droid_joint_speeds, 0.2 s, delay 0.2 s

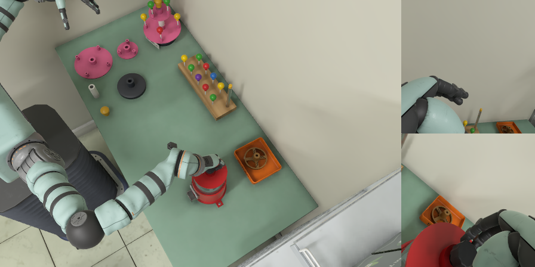R joints 28 117 -31 101 109 -55 49, 443 -543 236, -2 0 -100, 93 -36 -2, 34, tips 13 16 105, 19 63 105, 3 62 105. L joints 94 44 -24 113 -133 96 -105, 404 -26 523, -6 -85 -53, -100 8 -2, 81, tips 13 10 103, 18 -89 104, 3 -89 105. Torso joints 267. Camera 201 -787 1335, 25 30 -92, 75 -66 0

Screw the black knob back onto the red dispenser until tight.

[0.28, -0.44, -0.03, -0.72, 1.28, -1.09, -1.98, 0.96, 0.015, 0.106, -0.040, -0.001, -0.057, -0.020, 0.001, -0.040, -0.010, -0.01, 0.01, 0.01, 0.01, 0.01, 0.00, -0.01, 0.00, 0.000, 0.000, 0.000, 0.000, 0.000, 0.000, 0.000, 0.000, 0.000, 0.000]
